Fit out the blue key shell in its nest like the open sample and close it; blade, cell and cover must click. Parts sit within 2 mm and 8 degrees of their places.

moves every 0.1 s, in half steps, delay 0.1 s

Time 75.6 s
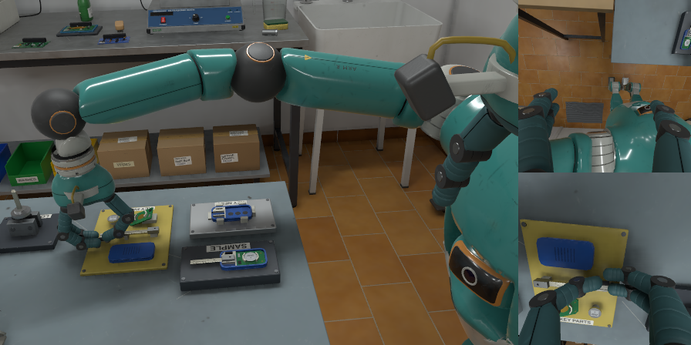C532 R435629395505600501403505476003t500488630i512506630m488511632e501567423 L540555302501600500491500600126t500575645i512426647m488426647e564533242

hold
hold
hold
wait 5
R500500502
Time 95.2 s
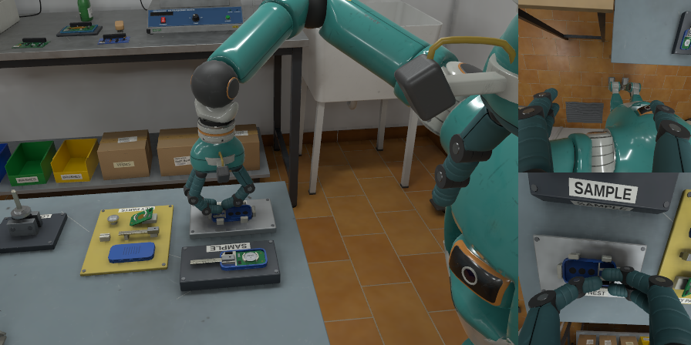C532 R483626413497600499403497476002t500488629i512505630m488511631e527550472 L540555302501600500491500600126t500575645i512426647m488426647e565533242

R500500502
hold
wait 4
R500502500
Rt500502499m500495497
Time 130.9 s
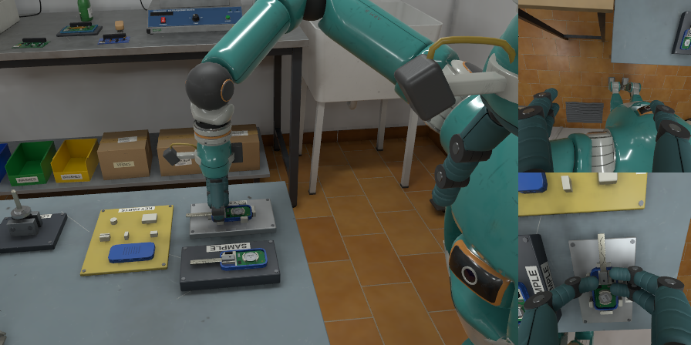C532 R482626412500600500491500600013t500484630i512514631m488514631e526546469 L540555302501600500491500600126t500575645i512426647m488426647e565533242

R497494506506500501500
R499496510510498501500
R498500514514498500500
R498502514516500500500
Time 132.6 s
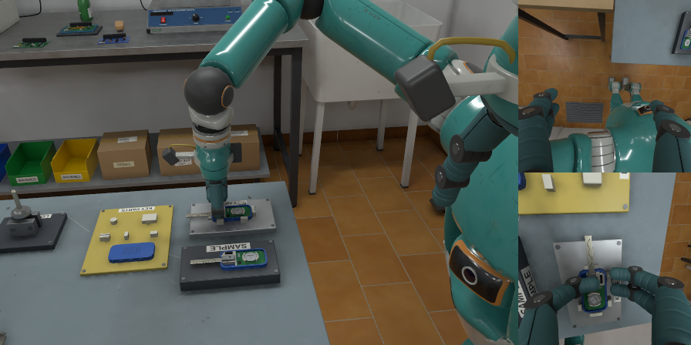C532 R481626416499599513490486599013t500483631i512514631m488514630e524544465 L540555302501600500491500600126t500575645i512426647m488426647e565533242

R500492498t500498501
Rt500502498
hold
hold
R489498492t500493499i500508499m500509500
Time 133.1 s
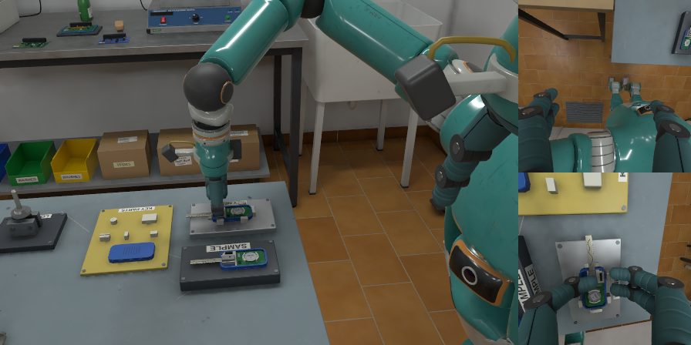C532 R482625416499599514490486599013t500483630i512514631m488514630e524544465 L540555302501600500491500600126t500575645i512426647m488426647e565533242

R476496481496498499500t500487501i500514499m500514500
R461496464492498499500
R444496452490500499500
R431496442490500499500e462506442
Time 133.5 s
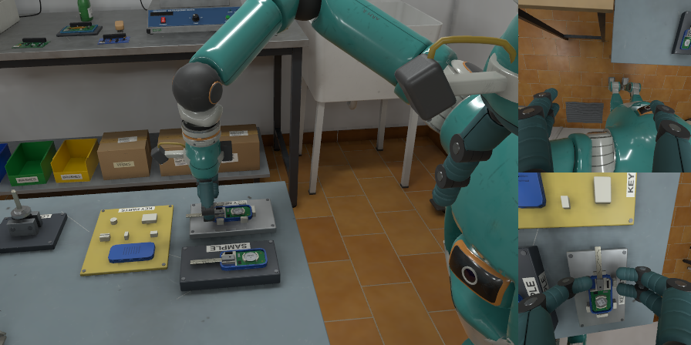C532 R477624412499599511489489599034t500474631i512524630m488525630e521544462 L540555302501600500491500600126t500575645i512426647m488426647e565533242

R428496437490500501500e460510436
R428498437490500501500t500500498e461516434
R431502442490500499500
R442504450t500500499
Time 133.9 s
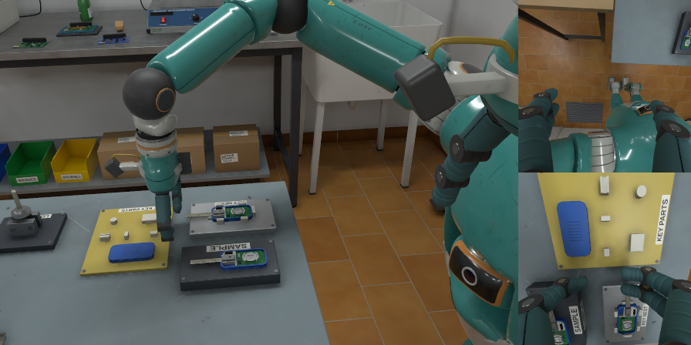C532 R461623398500600503489497599040t500471631i512528630m488528630e512547448 L540555302501600500491500600126t500575645i512426647m488426647e565533242

R457508462498500502500
R475506478
R491506493
hold
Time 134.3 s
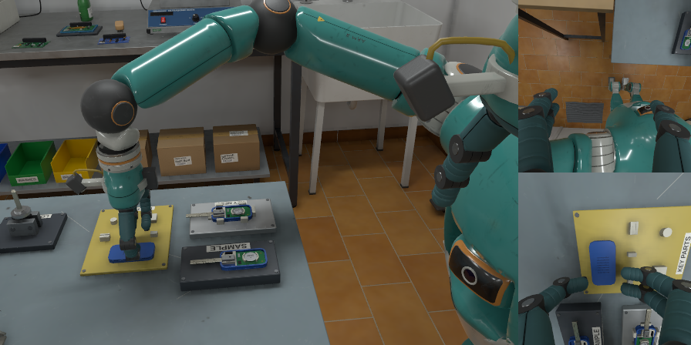C532 R451625390500600501489499599040t500471630i512528630m488528630e506552437 L540555302501600500491500600126t500575645i512426647m488426647e565533242

R500502500
hold
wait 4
R500502500
R500506500
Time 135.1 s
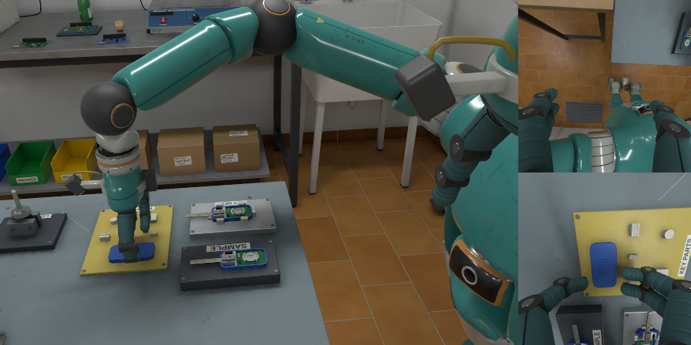C532 R451625390500600501489499599040t500471630i512528630m488528630e506552437 L540555302501600500491500600126t500575645i512426647m488426647e565533242

R500510500
R500512500
R500514500
R500514500
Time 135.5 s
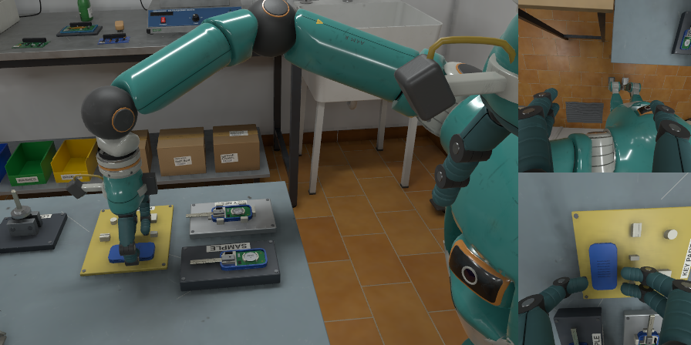C532 R451627390500600501489499599040t500471630i512528630m488528630e506553437 L540555302501600500491500600126t500575645i512426647m488426647e565533242

R500512500
R500508500
hold
hold
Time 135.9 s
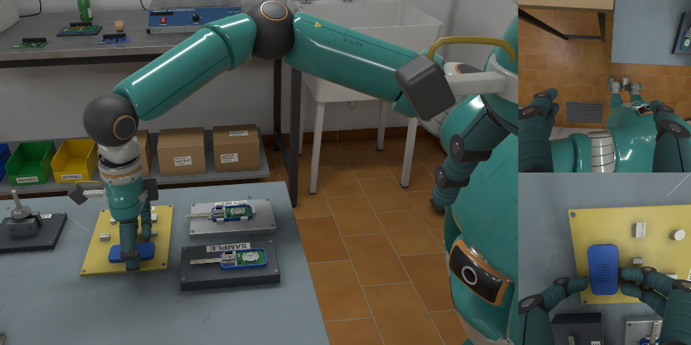C532 R451629390500600501489499599040t500471630i512528630m488528630e506554437 L540555302501600500491500600126t500575645i512426647m488426647e565533242

R500500500
hold
Rt500505500i500496500m500496500
Ri500495500m500495500
Rt500505500
Rt500503500i500495500m500495500
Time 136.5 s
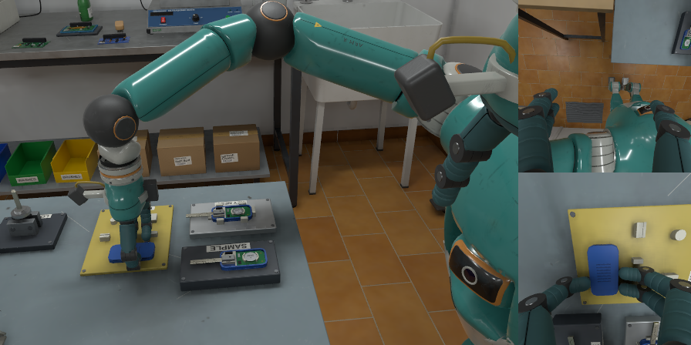C532 R451629390500600501489499599033t500475630i512524630m488524630e506554437 L540555302501600500491500600126t500575645i512426647m488426647e565533242

Rt500498500i500500501m500499500
Rt500500499i500499500
Rt500501498i500499499m500499499
Rm500498499
Rt500503499i500497499m500497499
hold
Rt500504499m500496499
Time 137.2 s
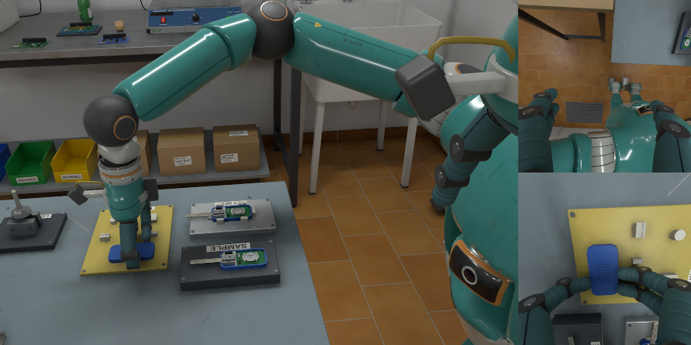C532 R451629390500600501489499599032t500474629i512523630m488523630e506554437 L540555302501600500491500600126t500575645i512426647m488426647e565533242

R500500500i500497499
R500492500
R500484502
R505474505
R517470508
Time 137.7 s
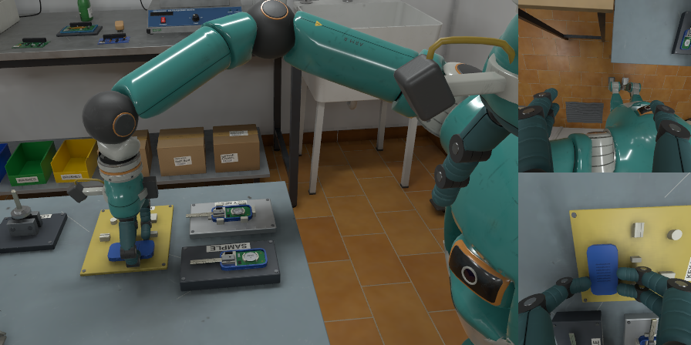C532 R451627390500600501489499599031t500474629i512523630m488523630e506553438 L540555302501600500491500600126t500575645i512426647m488426647e565533242

R537472521e521470535
R556480534e533466555
R571490542e541470570
R582496550
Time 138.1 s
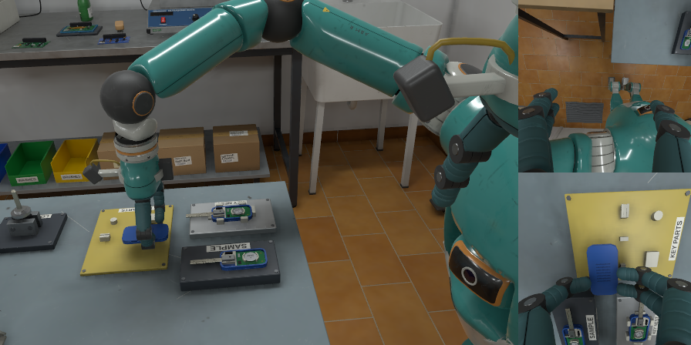C532 R459622394499600500489499599031t500474629i512523630m488523630e511547445 L540555302501600500491500600126t500575645i512426647m488426647e564533242

R588500553
R588502553
R582502548
R573502542e547498555
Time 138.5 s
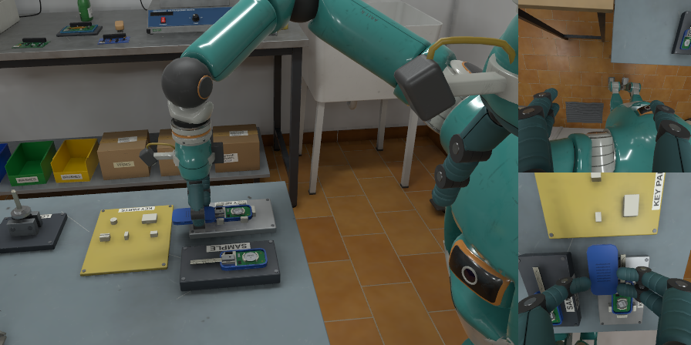C532 R477622405499600500489500599031t500474629i512523630m488523630e522544463 L540555302501600500491500600126t500575645i512426647m488426647e565533242

R554502532
R534504519
R517504508
R504504503
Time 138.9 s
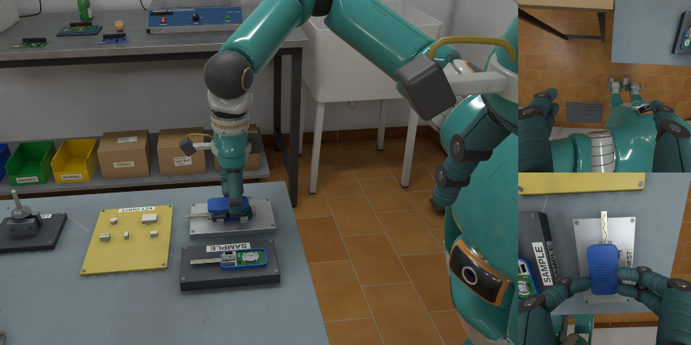C532 R490622412499600500489500599031t500474629i512523630m488523630e530545472 L540555302501600500491500600126t500575645i512426647m488426647e565533242

hold
hold
R500500500
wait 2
R500502502
R499504504
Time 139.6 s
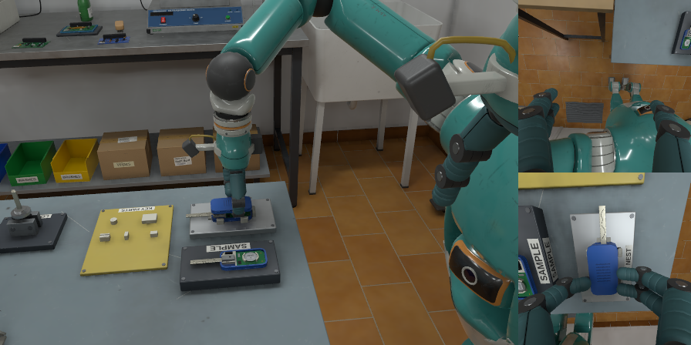C532 R490623413500600500489500599031t500474629i512523630m488523630e530545472 L540555302501600500491500600126t500575645i512426647m488426647e565533242

R497508504498502500500
R498510502
R498508500
R500506500
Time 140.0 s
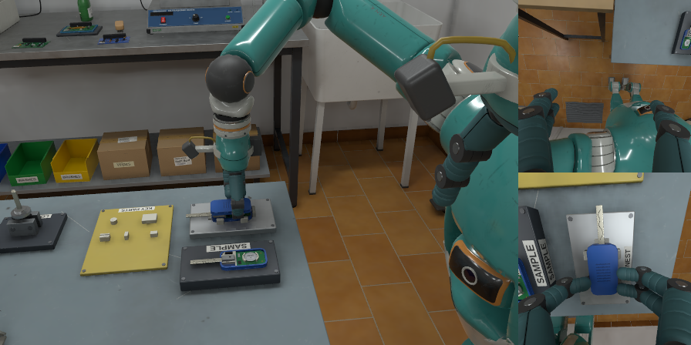C532 R490624413500600500490500600031t500474629i512523630m488523630e530546473 L540555302501600500491500600126t500575645i512426647m488426647e565533242

R500504500
R500504500
hold
R500502498
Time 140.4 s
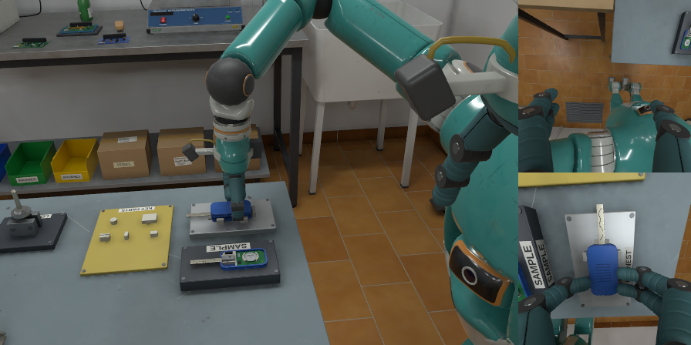C532 R490625413500600500490500600031t500474629i512523630m488523630e530546473 L540555302501600500491500600126t500575645i512426647m488426647e565533242

hold
R500500498
R502500498
R502502500
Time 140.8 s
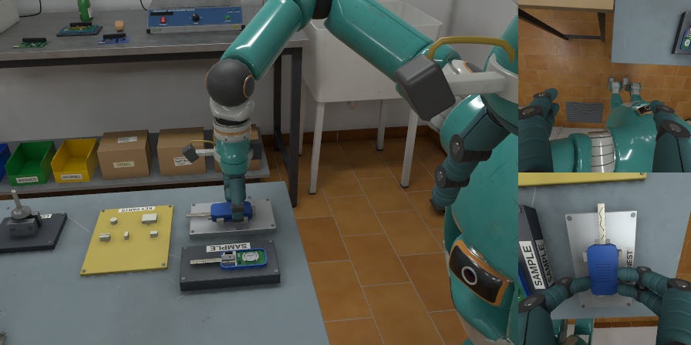C532 R490626413500600500490500600031t500474629i512523630m488523630e530546473 L540555302501600500491500600126t500575645i512426647m488426647e565533242

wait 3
Rt500502499i500498500m500498500
Rt500501500i500499500m500499500
Rt500498500i500502500m500502500
Rt500497500i500503500m500503500
Rt500496500i500504500m500504500
Rt500498500
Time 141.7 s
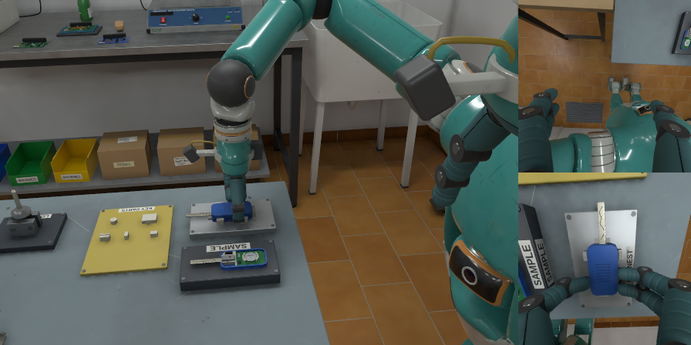C532 R490626413500600500490500600035t500472629i512525630m488524630e530546473 L540555302501600500491500600126t500575645i512426647m488426647e565533242

Ri500502500m500502500
hold
R500498500m500501500
R500496500
R497494504502500500500
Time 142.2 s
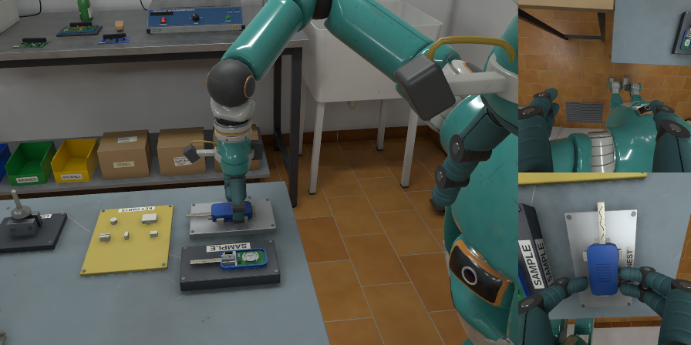C532 R490625413500600500490500600039t500471629i512527630m488527630e530546473 L540555302501600500491500600126t500575645i512426647m488426647e565533242

R495492509504500501500
R490494517508500501500
R487498524512500502500
R487500524512500502500
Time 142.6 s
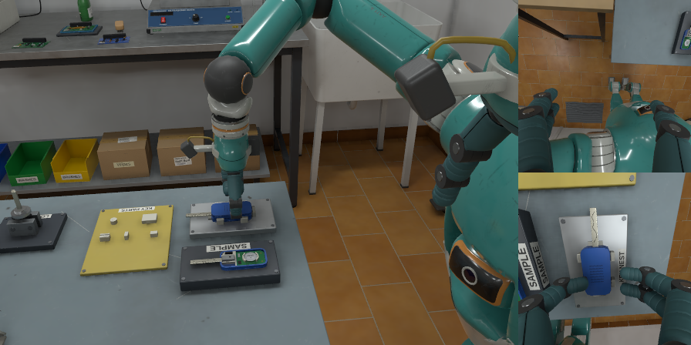C532 R489624416500600504490496599039t500471629i512527630m488527630e530546473 L540555302501600500491500600126t500575645i512426647m488426647e565533242

R489500519510500501500
R494502511
R497506506502500500500
R500510502
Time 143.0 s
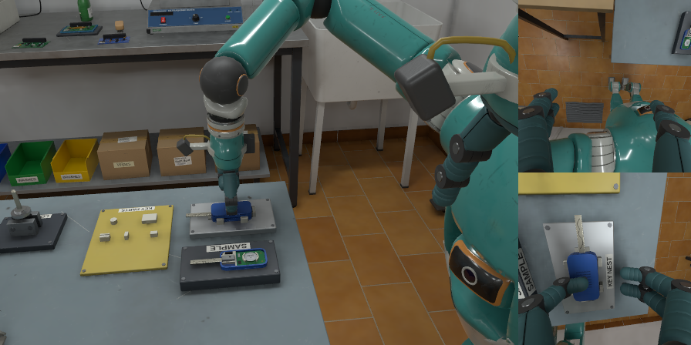C532 R487625419499600510490490599039t500471629i512527630m488527630e529545472 L540555302501600500491500600126t500575645i512426647m488426647e565533242

R500514502
R500518502t500500501
R499520504t500500502
Rt500500503
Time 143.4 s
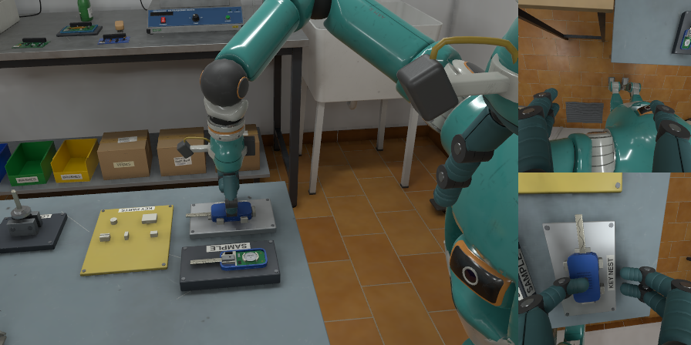C532 R487626419499600509490491599038t500472627i512527630m488527630e529546472 L540555302501600500491500600126t500575645i512426647m488426647e565533242

Rt500499504
R499510506t500499505e497494494
R499502506t500498505
R499496506t500498505
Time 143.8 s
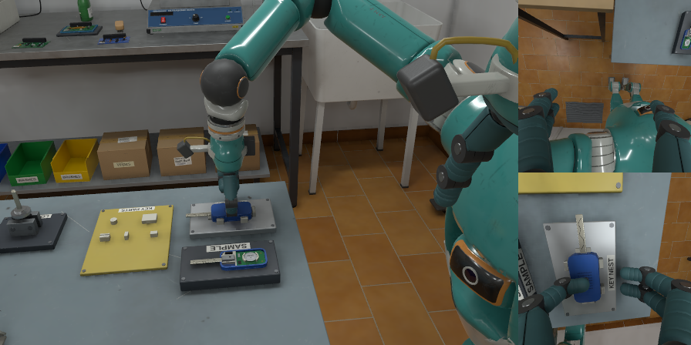C532 R487625419499600509490491599038t500472629i512527630m488527630e529545472 L540555302501600500491500600126t500575645i512426647m488426647e565533242

R499492504t500498504
R500492502
R500494500t500500501
Rt500501498
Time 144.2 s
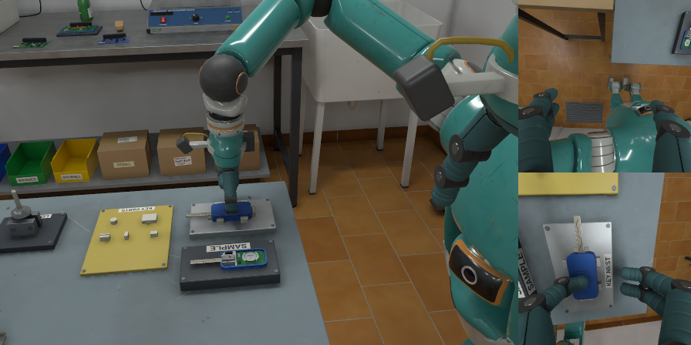C532 R487624420499600510490490599040t500470633i512527630m488527630e530545472 L540555302501600500491500600126t500575645i512426647m488426647e565533242

Rt500501497
hold
hold
R500490500t500494502i500509505m500508505
R500478500t500490509i500517516m500517516
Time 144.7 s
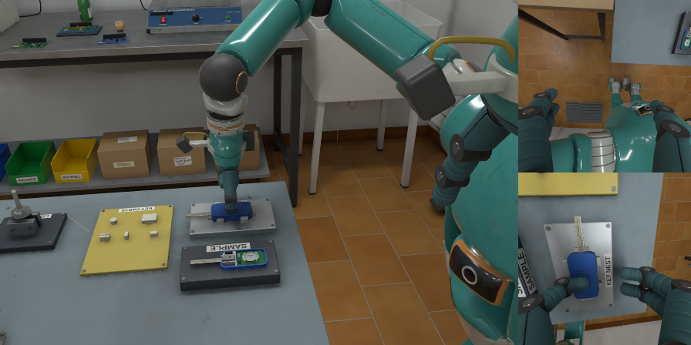C532 R487623420499599510490490599039t500471630i512527630m488527631e530545472 L540555302501600500491500600126t500575645i512426647m488426647e565533242

R502460500t500481515i500518515m500518515
R504444501t500485513
R512434502498500500500i500506503m500506503
R520428503494500499500e524500519
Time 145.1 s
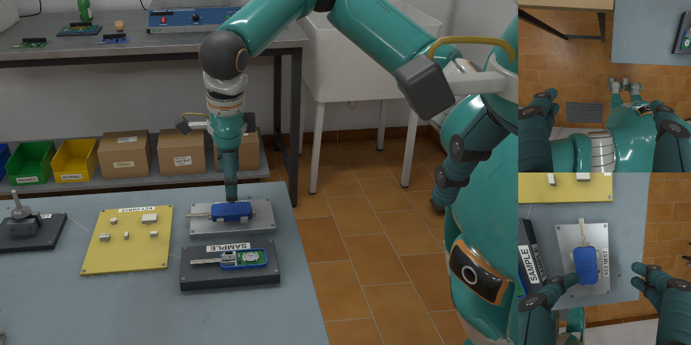C532 R488611420499600509490491599077t500452646i512546646m488547646e533542474 L540555302501600500491500600126t500575645i512426647m488426647e565533242

R526428504492500499500e523510525
R530432504492500499500t500499499e523506521
R532442504492500497500e524500517
R530454504494500497500e520504517
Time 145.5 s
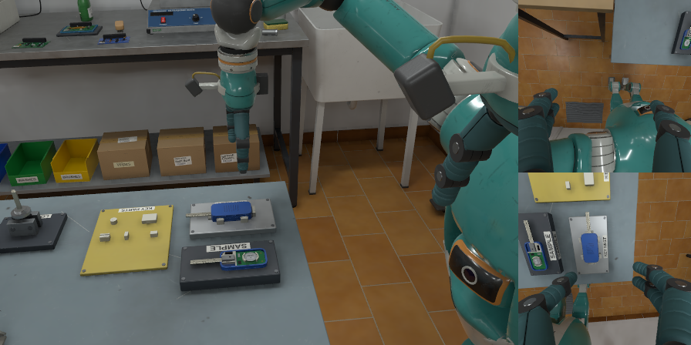C532 R494598420499600504490496599079t500451646i512548646m488548646e537543478 L540555302501600500491500600126t500575645i512426647m488426647e565533242

R522472503496500499500e512508514
R514490502496500499500e507508509
R506496501
hold
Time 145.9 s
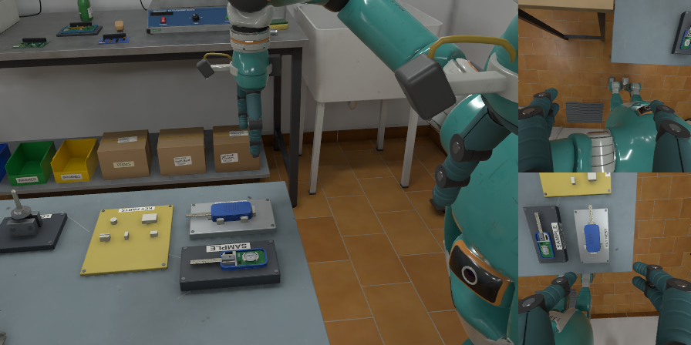C532 R498592421500600500490500600080t500451645i512548646m488548646e541544481 L540555302501600500491500600126t500575645i512426647m488426647e565533242

hold
hold
hold
hold
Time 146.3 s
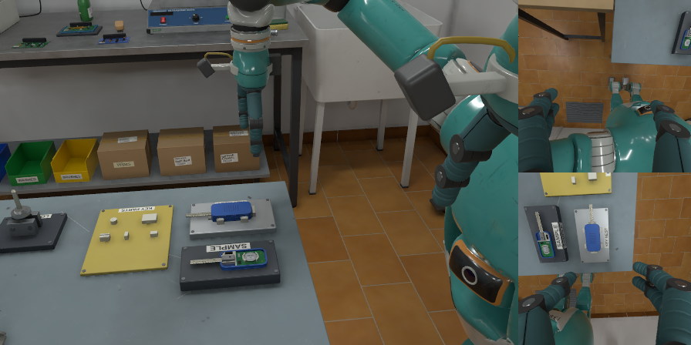C532 R498592421500600500490500600080t500451645i512548646m488548646e541545481 L540555302501600500491500600126t500575645i512426647m488426647e565533242

hold
hold
hold
hold
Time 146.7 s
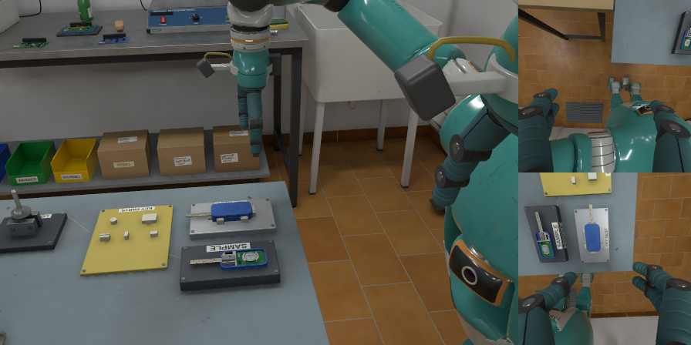C532 R498592421500600500490500600080t500451645i512548646m488548646e541544481 L540555302501600500491500600126t500575645i512426647m488426647e565533242

done
